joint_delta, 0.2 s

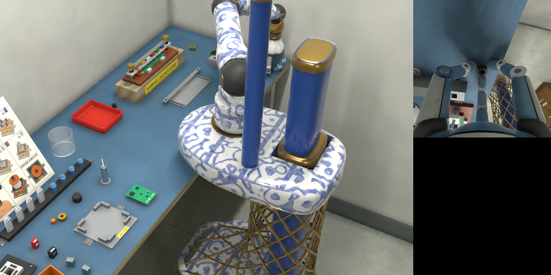R joints 51 76 -54 71 63 63 89, 177 -561 16, 1 1 -100, -94 34 0, 27, tips 0 -21 146, 19 11 147, -19 10 147. Torso joints 580. Base. Camera -530 1265 1275, 37 -67 -64, -87 -48 0

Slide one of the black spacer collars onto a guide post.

R500500500502501498499497t500502500i498499500m503499500 B500500500
